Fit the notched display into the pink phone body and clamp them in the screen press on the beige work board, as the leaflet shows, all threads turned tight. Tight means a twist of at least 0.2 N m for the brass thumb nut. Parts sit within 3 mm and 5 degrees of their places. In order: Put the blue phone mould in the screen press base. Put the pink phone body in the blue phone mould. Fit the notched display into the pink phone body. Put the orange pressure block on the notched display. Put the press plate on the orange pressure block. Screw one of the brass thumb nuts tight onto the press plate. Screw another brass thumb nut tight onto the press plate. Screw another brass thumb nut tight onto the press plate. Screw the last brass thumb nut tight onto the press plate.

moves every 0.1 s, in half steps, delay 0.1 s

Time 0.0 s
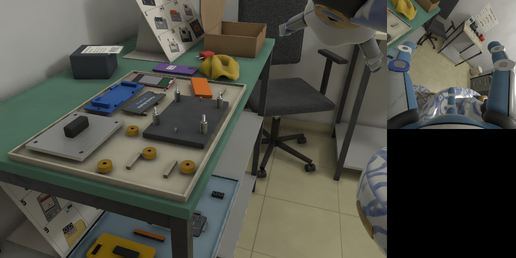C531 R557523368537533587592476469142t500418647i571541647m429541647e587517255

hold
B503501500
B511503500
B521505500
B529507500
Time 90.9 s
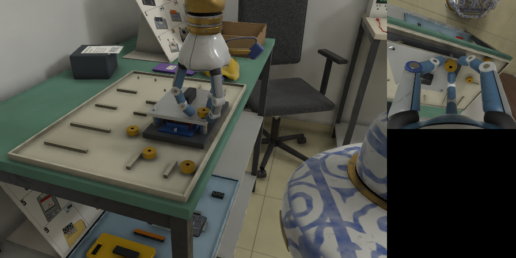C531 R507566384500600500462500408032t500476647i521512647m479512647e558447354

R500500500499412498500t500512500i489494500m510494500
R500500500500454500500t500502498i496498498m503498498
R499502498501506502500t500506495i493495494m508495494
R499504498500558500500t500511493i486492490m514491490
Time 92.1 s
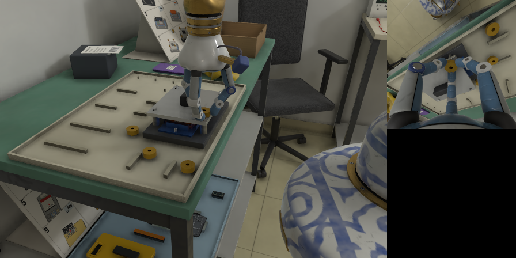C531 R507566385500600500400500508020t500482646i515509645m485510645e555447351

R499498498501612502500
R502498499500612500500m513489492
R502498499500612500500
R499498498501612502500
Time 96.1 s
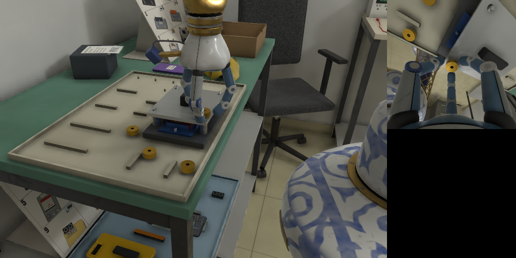C531 R507566385500600501514499599034t500475647i522513646m479512647e546448339

R498500501498390501500
R500498500497390499500
R500498500499388498500
R500500500500388500500
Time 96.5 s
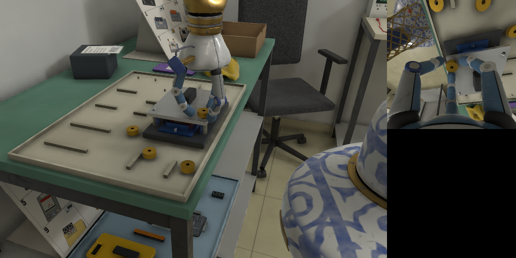C531 R507566385500600500436500577034t500475647i522513646m479512647e549447342

R500500500500390500500
R500500500500390500500
R500500500499390498500
R500500500499390498500
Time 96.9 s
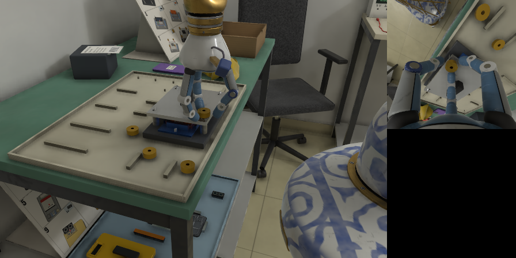C531 R507566385500600500400500504034t500475647i522513646m479512647e551447345

R500500500500390500500
R500498500500390500500
R500498500499390498500
R500500500499390498500t500502500i499499500m501499500
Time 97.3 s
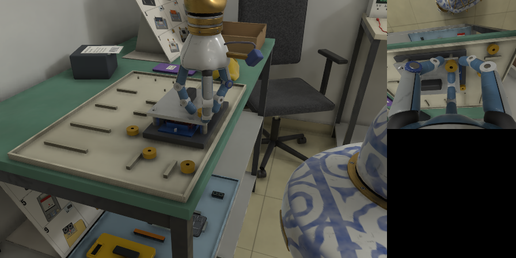C531 R507566385500600500429500429034t500475647i522513646m479512647e552447347

R500500500500388500500t500507500i494497500m506497500
R500500500500392500500t500512500i490494500m510494500
R500500500500428500500i490494500m510495500
R499502498500476500500t500501498i499499498m502499498
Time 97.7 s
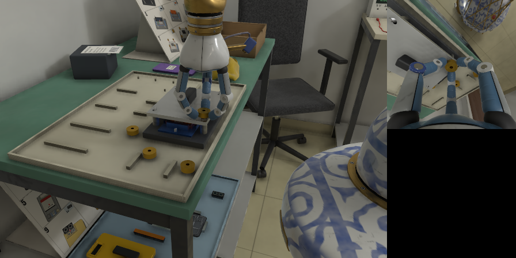C531 R507566385500600500494500400022t500482648i516510648m483509648e554447349

R501502497500532500500t500506495i493495494m509496493
R499502498500582500500t500512492i487491490m515492489
R500500500500606500500i486492492m516492491
R500498500500612500500i486494493m514491492
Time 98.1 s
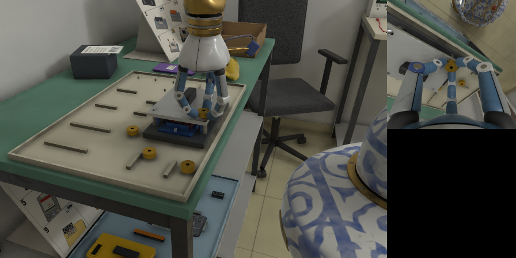C531 R507567385500600500448500414021t500481646i516508645m485510645e552447348

R502498499501612502500
R502498499501612502500m512489492
R502498499500612500500
R500498500500612500500
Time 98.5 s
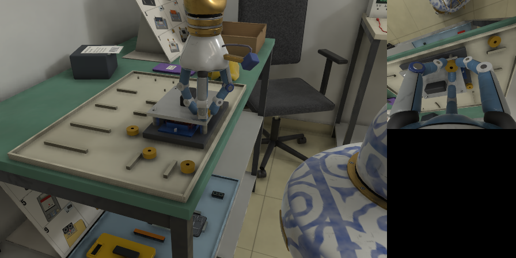C531 R507567385500600500402500482020t500482645i516509645m484510645e551447346

R500498500500612500500
R502498499501612502500
R502498499501610502500
R500498500500610500500
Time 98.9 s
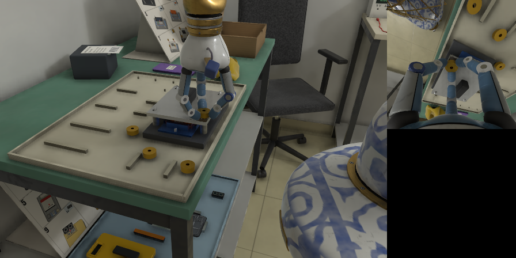C531 R507567385500600500420500561020t500482645i516509645m484510645e549447344

R500498500500612500500
R500498500500612500500e487502482
R502498499500612500500
R500498500502612499500
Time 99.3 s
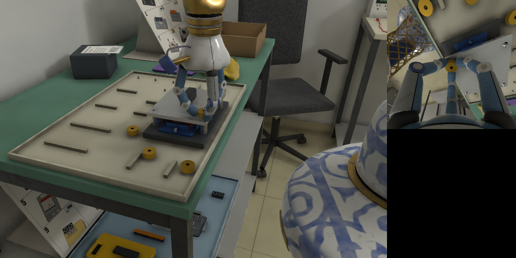C531 R507567385500600500492500600020t500482645i516509645m484509645e546448340

R503498501503612501500
R502498499501612502500
R500498500500612500500
R501498502500610500500i485495493m512489493
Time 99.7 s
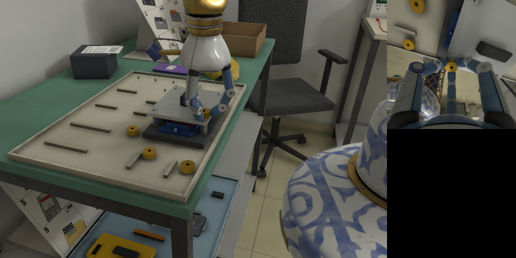C531 R507567385500600500569500572020t500482645i516509645m485509645e544449337

R503498501502610499500
R503498501502612499500
R500498500502612499500
R503498501500612500500
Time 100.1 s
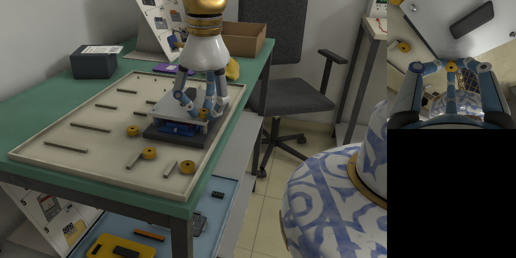C531 R507567385500600500600500497020t500482646i515509645m484508645e539450332

R503498501500612500500e469518466
R501498502502612499500t500510495i489495494m512492493
R502500499502612499500t500504498i496498498m506497497
R503500501502608499500t500499500i501500500m501500500e440546442
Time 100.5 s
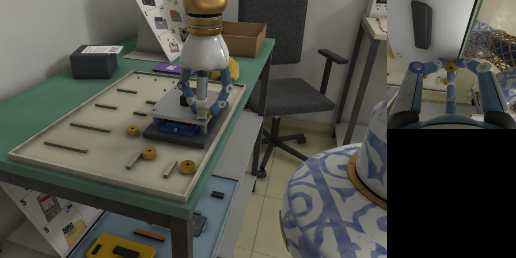C531 R507567385500600500564500423021t500481646i515509645m483508646e532455325

R501498502500574500500t500499500i501501500m499500500e444548447
Rt500498500i502502500m499500499
R501500502500504500500t500498500i502502500
Rt500498500i502501500m498501500
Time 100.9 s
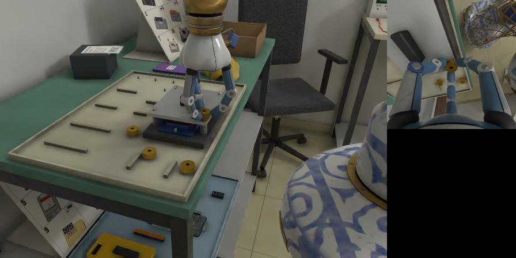C531 R507566385500600500536500407026t500479646i517510645m481510646e525461318

R500500500500496500500m499500500
R503498501499462498500t500499500e495502498
R503498501499420498500t500498500i502501500m499501500
R499500498500396500500i502501501
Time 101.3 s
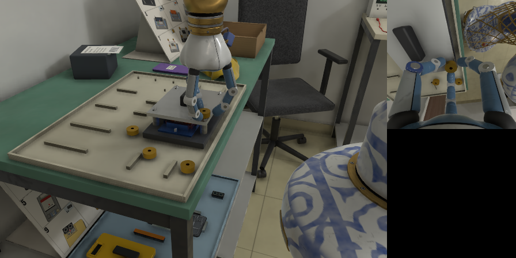C531 R507566385501600500562500421029t500477646i519511645m479510646e526460319

R500500500498390501500i502501501m499502501
R500498500498388501500t500499501i502501501
R497498499500388500500
R499498498500390500500
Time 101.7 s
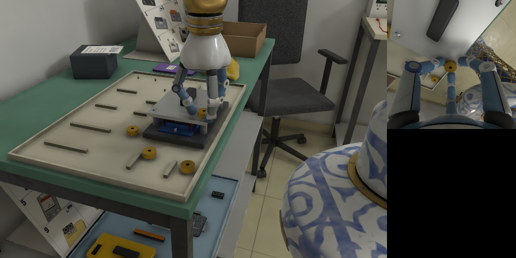C531 R507566385500600500600500493033t500476647i521512646m479512647e534453327

R500498500500390500500
R500500500498390501500
R500500500498390501500
R500500500500390500500
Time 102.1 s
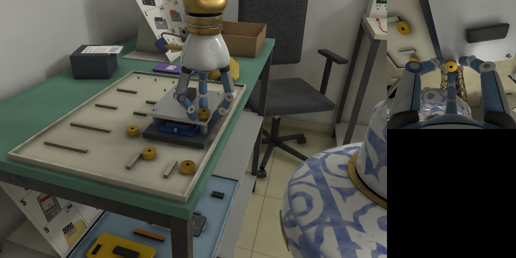C531 R507566385500600500573500569033t500475647i521512646m479512647e540450333

R500498500500390500500
R500498500500390500500
R500500500497390499500
R500500500499390498500
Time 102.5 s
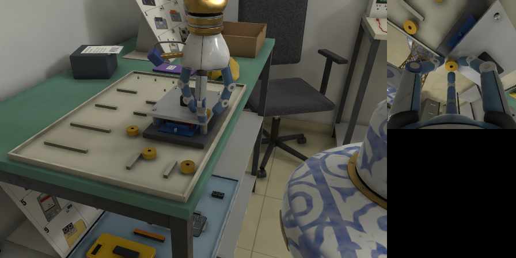C531 R507566385500600500498500600033t500475647i521512646m479512647e545448338

R500498500500390500500
R499498498498390501500
R500500500497390499500
R500500500499388498500
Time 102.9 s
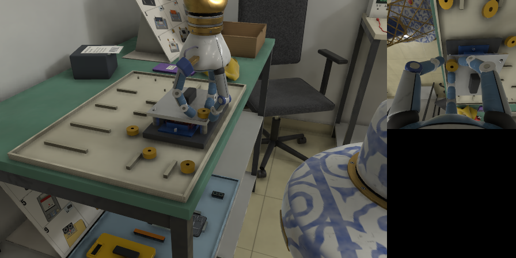C531 R507566385500600500425500566033t500475647i521512646m479512647e548447341

R500500500500388500500
R500500500500390500500
R500500500500390500500
R499500498500390500500
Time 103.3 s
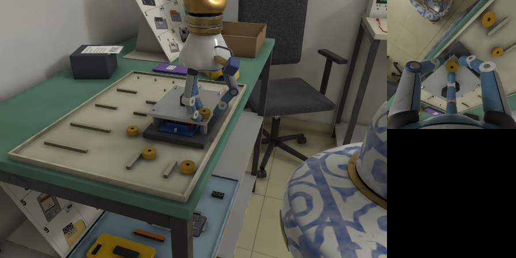C531 R507566385500600500401500488033t500475647i521512646m479512647e550447344

R499498498499390498500
R500498500499390498500
R500500500500390500500t500502500i499499500m502499500
R502500499500390500500t500508500i494497500m507496500
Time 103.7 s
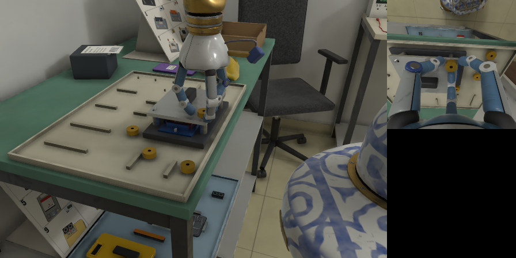C531 R507566385500600500442500419033t500476647i521512646m479512647e552447346

R502500499499392498500t500512500i490494500m511494500
R500500500499428498500t500506500i492496500m507496500
R500502500500476500500t500502498i498499498m504498497
R499502498501532502500t500507494i493495494m511494492
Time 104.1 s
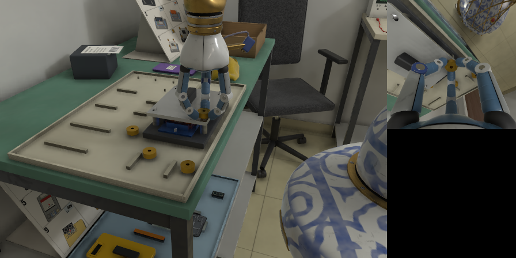C531 R507566385500600500490500400022t500481648i516509647m483509648e553447347

R500502500500582500500t500513492i487492490m517491488
R500500500500606500500m516491490
R500498500500610500500i487494493m514491492
R502498499501612502500e491502485
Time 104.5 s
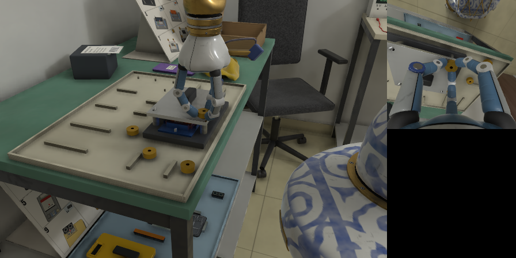C531 R507567385500600500428500430020t500482646i516508645m485510645e551447346

R500498500501612502500m514490492
R500498500500612500500t500511495
R500498500500612500500
R500498500500612500500
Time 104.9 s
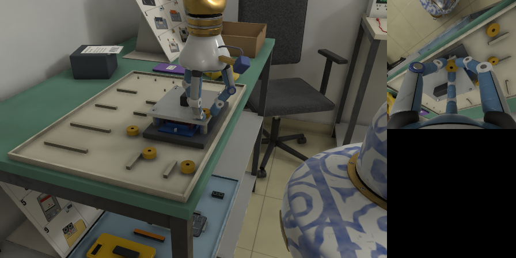C531 R507567385500600500400500507020t500482646i516508645m485510646e549447343

R502498499500612500500
R503498501500612500500
R503498501501612502500i486494493m514489492
R500498500501610502500
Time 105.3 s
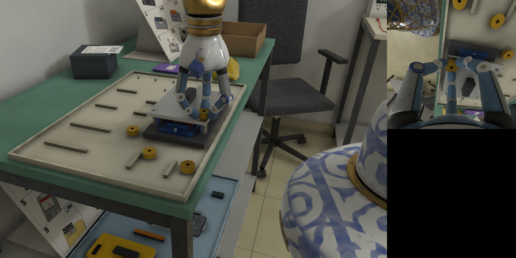C531 R507567385500600500439500579020t500482645i516508645m485510646e547448341

R500498500500610500500
R503498501500612500500e484504479
R503498501502612499500
R502498499502612499500
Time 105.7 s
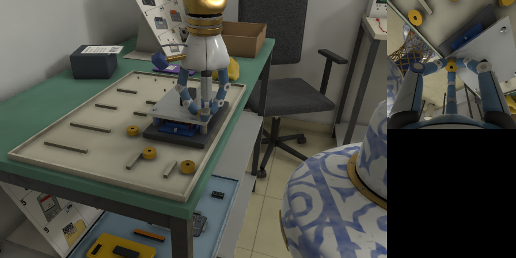C531 R507567385500600500518500598020t500482646i516508645m485509646e543449337

R503498501500612500500
R503498501500612500500
R503498501502612499500
R503498501502612499500
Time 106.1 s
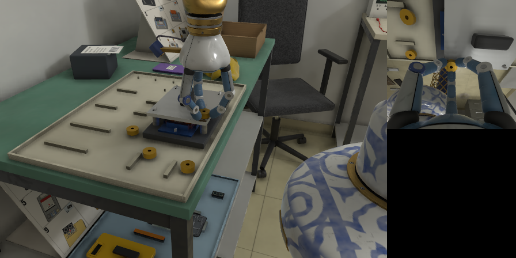C531 R507567385500600500585500552020t500482646i516508645m485509646e539450332

R503498501502612499500i486495493m513490491
R503498501502612499500
R502498499502610499500
R501498502502610499500
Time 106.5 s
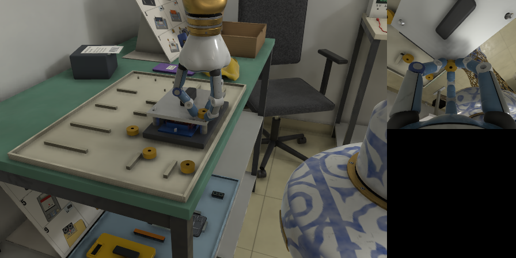C531 R507567385500600500596500472020t500481646i515509645m484508646e533454325

R503498501500612500500t500511495i489496495m513492493
R503498501501612502500t500504498i496498498m506497497
R503498501502610499500t500499500i501500500m501500500e449550451
R501498502502574499500t500498500i502500500m499500500e451550457
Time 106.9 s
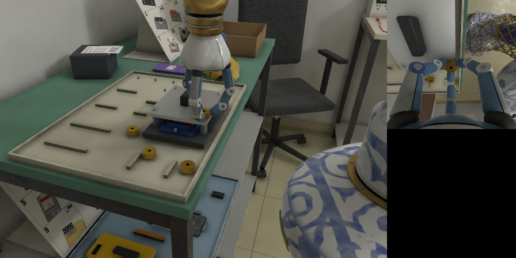C531 R507566385500600500543500410022t500481646i514509645m482509646e524462317

R498498501500528500500t500498500i502501500
R501500502500506500500t500498500i502501500m499500499
Rt500497500i502501500m498500499
Rt500498500
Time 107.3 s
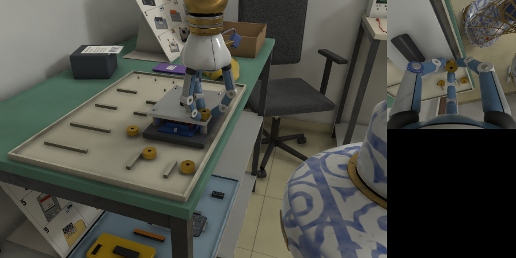C531 R507566385500600500531500405027t500478646i517510645m480510646e521465314

R501500502500496500500
R502498499500462500500
R502498499499420498500
R500498500497396499500i500501500m500501500
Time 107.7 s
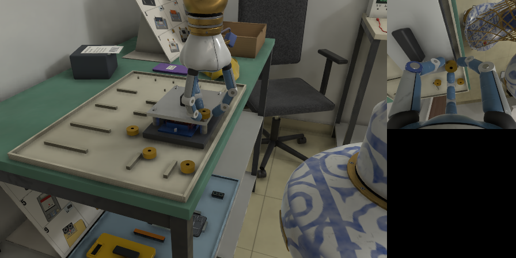C531 R507566385500600500557500418029t500477646i519510645m479510646e524462317

R498498501498390501500t500499501i502501501m499502501
R500498500500390500500
R499500498500392500500i502501501
R499500498498392501500t500499500
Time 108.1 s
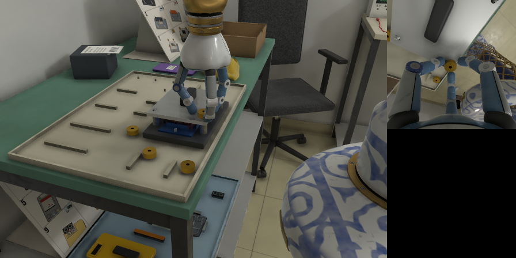C531 R507566385501600500599500486032t500476647i520511646m479512646e532455324

R500498500498392501500i501501500
R500498500500390500500
R500500500500390500500m500501500
R500500500500392500500
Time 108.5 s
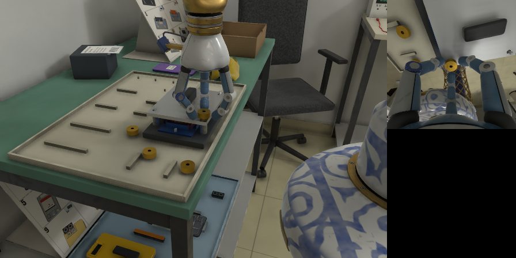C531 R507566385500600500577499564033t500475647i521512646m479512646e539451331

R500498500498392501500
R499498498498392501500
R500500500500392500500
R500500500499390498500
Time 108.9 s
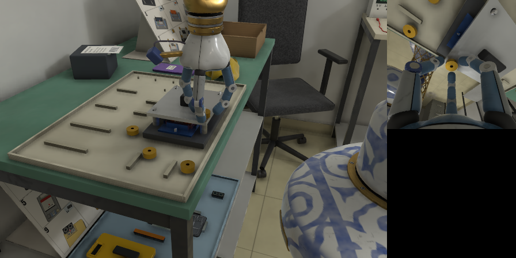C531 R507566385500600501506500600033t500475647i521512646m479513646e544448337

R500500500499390498500
R500500500498392501500
R500500500498392501500
R500498500500392500500
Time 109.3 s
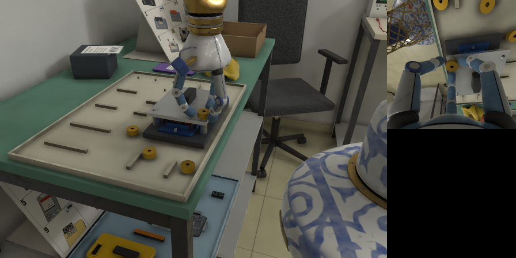C531 R507566385500600500431500573033t500475647i521512646m479513646e547447340

R499498498500392500500
R499500498499392498500
R500500500499390498500t500502500i499499500m501499500
R500500500500390500500t500508500i494497500m506496500
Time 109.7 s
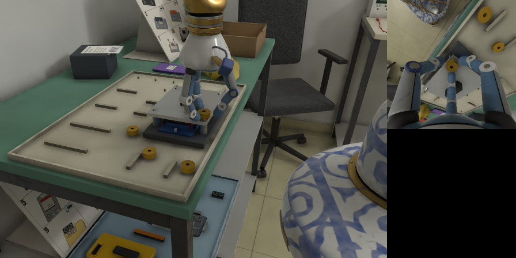C531 R507566385500600500400500499033t500475647i521512646m479513646e549447343

R502500499500394500500t500512500i490494500m510494500
R502500499500430500500t500509500i492496500m508495500
R500500500500476500500t500504497i494497497m507496496
R500502500500530500500t500513491i485491489m518491488
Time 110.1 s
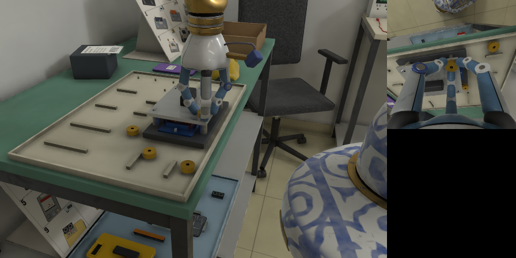C531 R507566385500600500414500450021t500482648i515510647m482509648e551447345

R500502500500574500500t500519488i478486484m526487482e486504489
R500500500500598500500t500520488i476486483m526485482
R499498498500602500500t500520488i475486482m526484481
R500498500500602500500t500520489i474487483
